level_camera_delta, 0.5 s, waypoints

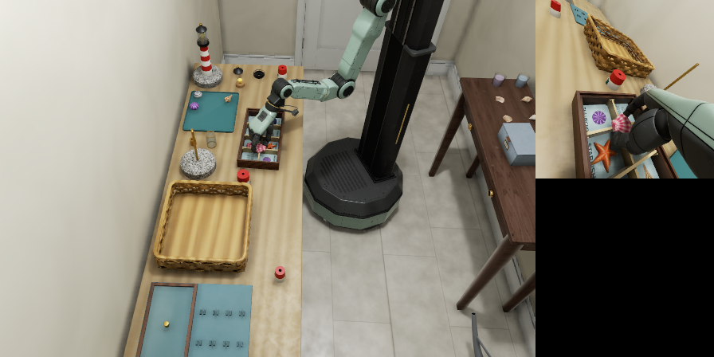R -27 1472 1358, 0 100 0, -77 0 -63, 14, tips 28 49 148, 28 110 150, 8 53 90, -13 48 79. Base. Camera 1522, 0 79 62, 100 0 0

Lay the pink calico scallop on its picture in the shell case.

R500487500500500500486t502506498i499496500m500500500r500500500 B500500500
